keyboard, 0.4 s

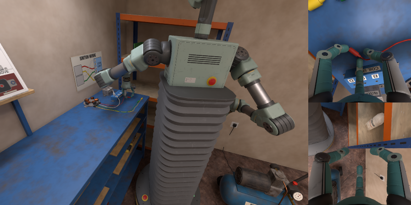R 518 589 906, -30 80 52, 68 -21 71, 59, tips 0 -38 146, 32 19 147, -32 19 147. L -189 559 1079, 2 100 1, -9 1 -100, 36, tips 0 19 147, 33 -19 147, -17 -10 147. Base. Camera 1427, 4 48 87, 100 -9 0

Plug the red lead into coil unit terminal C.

L> f1 s1 x1
